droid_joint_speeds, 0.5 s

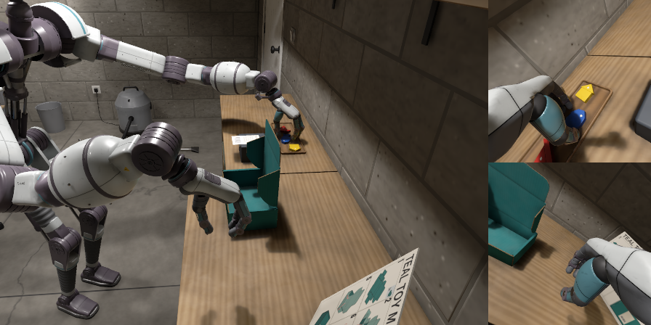R joints 72 32 -18 71 47 -80 -14, 909 -393 1029, 1 -1 -100, 94 34 1, 35, tips 22 30 153, 30 86 154, 5 85 154. L joints 78 38 -48 57 57 -56 2, 950 413 897, 0 0 -100, -99 12 0, 49, tips 21 -23 154, 30 -93 155, 6 -93 155. Torso joints 500. Base. Camera 1114 -966 1568, -22 83 -51, 97 26 1

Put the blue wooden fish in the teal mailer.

[0.00, 0.00, 0.00, 0.00, 0.00, 0.00, 0.00, 0.71, 0.000, 0.000, 0.000, 0.000, 0.000, 0.000, 0.000, 0.000, 0.000, -0.02, -0.01, 0.00, -0.03, -0.01, 0.03, 0.00, 0.61, 0.001, -0.008, -0.001, 0.000, 0.004, 0.000, 0.000, 0.004, 0.000, 0.000, 0.000, 0.000, 0.000]
